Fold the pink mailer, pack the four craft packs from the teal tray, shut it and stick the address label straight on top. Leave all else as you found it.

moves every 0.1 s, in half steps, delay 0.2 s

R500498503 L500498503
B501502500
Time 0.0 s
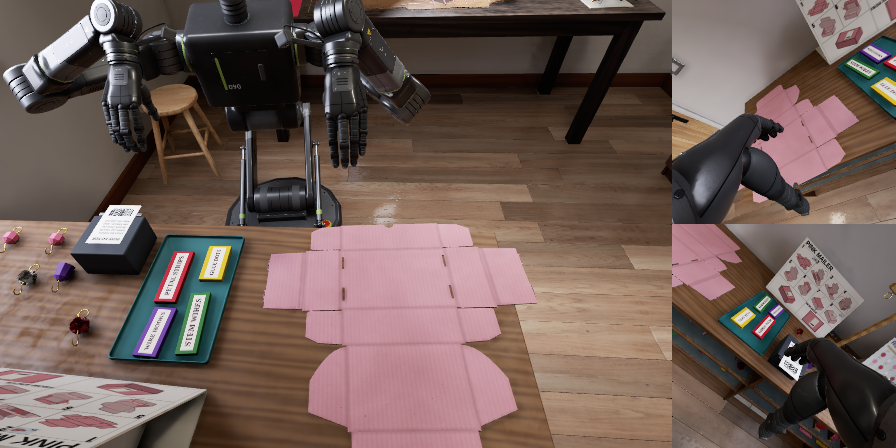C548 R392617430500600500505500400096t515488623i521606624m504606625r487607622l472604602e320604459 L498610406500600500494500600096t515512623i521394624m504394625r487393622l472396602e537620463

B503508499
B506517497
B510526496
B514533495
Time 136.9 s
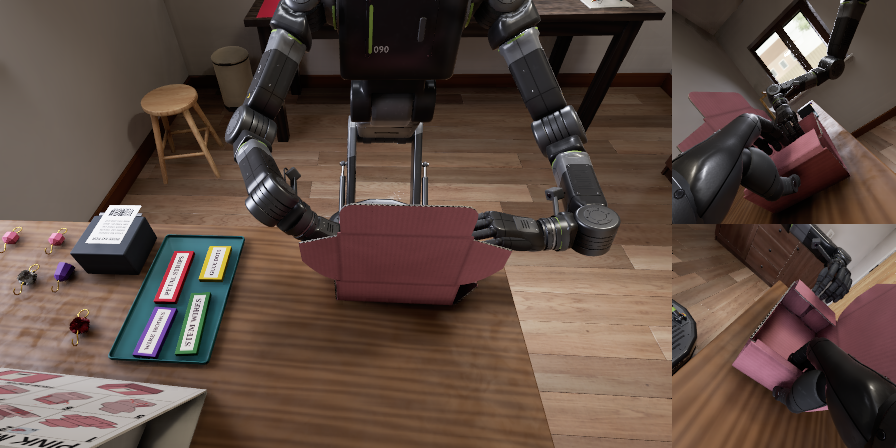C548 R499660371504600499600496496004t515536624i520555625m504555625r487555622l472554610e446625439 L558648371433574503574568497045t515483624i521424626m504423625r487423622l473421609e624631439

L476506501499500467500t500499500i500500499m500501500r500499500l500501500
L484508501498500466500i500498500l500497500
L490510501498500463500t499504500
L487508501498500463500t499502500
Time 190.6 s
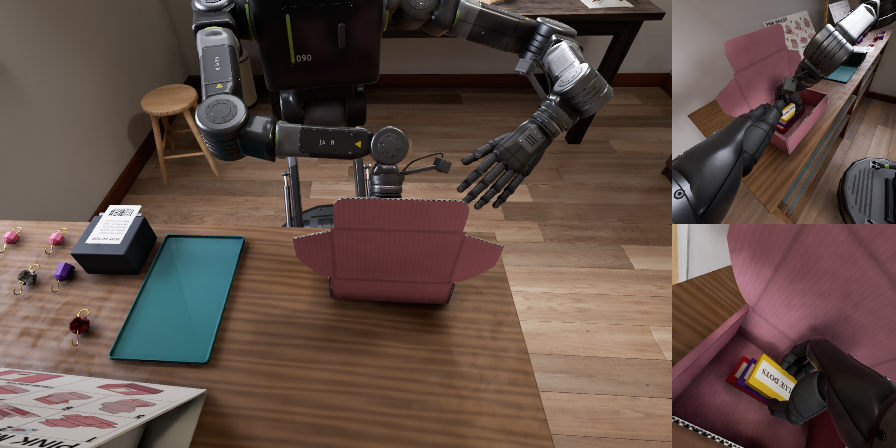C548 R524655368500600497494497400044t515517624i521576625m504577626r488574622l472573610e446599404 L569628402460588524559505581030t556396575i527357597m505347602r483355597l460377585e620598483

Rt500499500i500502500m500502500r500502500l500502500
R497500503501502499500t500499500i500502500m500503500r500503500l500503500
Rt500498500i500503500m500503500r500502500l500503500
Rt500494500i500506500m500505500r500508500l500510500
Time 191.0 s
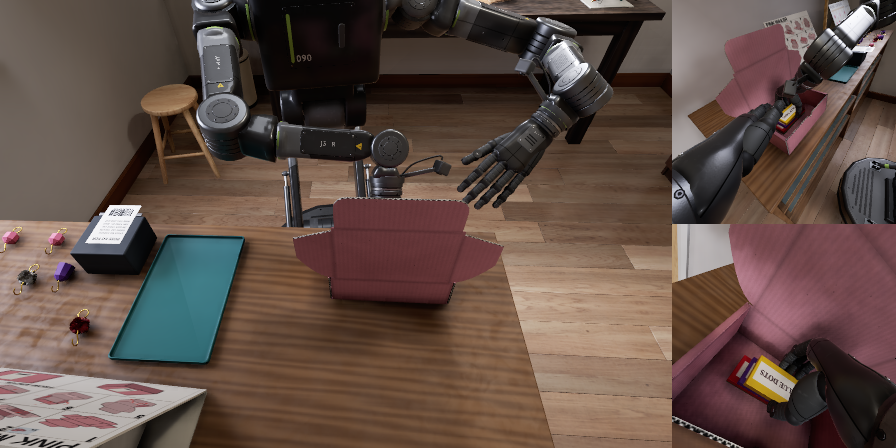C548 R524656368499600497494497400048t515514625i521578626m504578626r488576622l472574610e446599404 L569628402460588524559505581030t556396575i527357597m505347602r483355597l460377585e620598483

R499498501t500496500i500504500
Rr500505500l500507499
hold
Rl500501500
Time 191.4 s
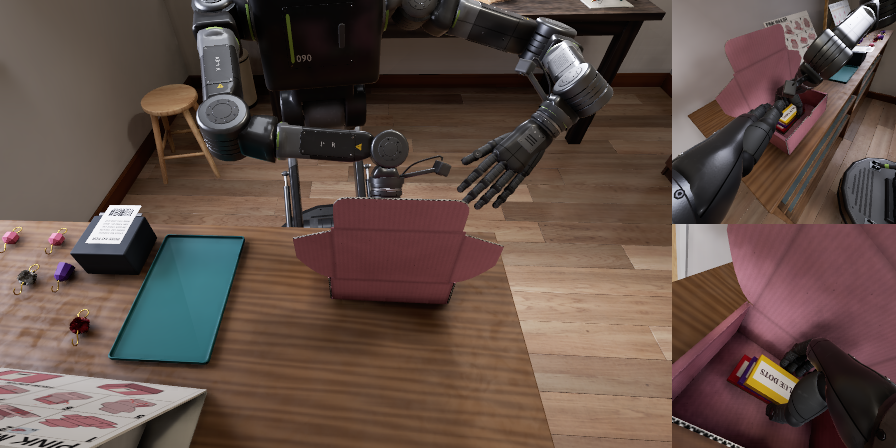C548 R524656368500600497494497400058t515510625i521583626m504583626r488583622l472584610e446599404 L569628402460588524559505581030t556396575i527357597m505347602r483355597l460377585e620598483

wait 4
R497496503
hold
hold
hold
R497460500t500495500i500505500m500505500r500505500l501502500 L509494478514492526500
R496426501t500490500i500511500m500511500r500510500l501507498 L519492454526484550500
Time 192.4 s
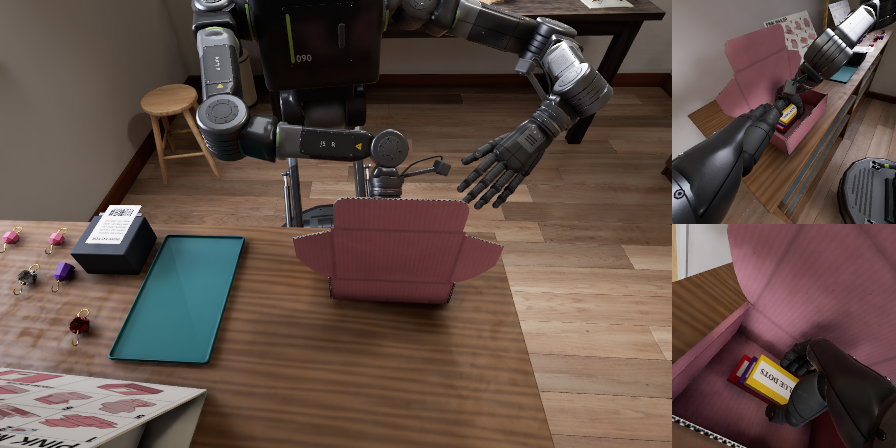C548 R524656368500600497494497400059t515510625i521583626m504584626r488584622l472586609e446599404 L569628402460588524559505581030t556396575i527357597m505347602r483355597l460377585e620598483

R479420504t500485500i500515500m500515500r500513500l500511496 L524492441533482560500
R457438508501502501500t500488500i500512500m500512500r500511500l500510496e462466487 L524492441534482561500
R433462511r500508500e439478489 L519492445534482561500
R418484515501504499500l500503499e425496494 L518492447533480560500
